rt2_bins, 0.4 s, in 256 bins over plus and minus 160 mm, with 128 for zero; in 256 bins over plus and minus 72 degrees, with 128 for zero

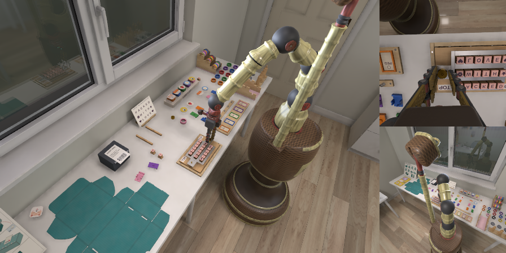R 273 412 53, 0 -1 -100, -33 94 -1, 29. Base. Camera -306 1141 1085, 50 -48 -72, -64 -77 7

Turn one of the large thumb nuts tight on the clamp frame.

0 128 128 127 128 128 128 230 128 128 128
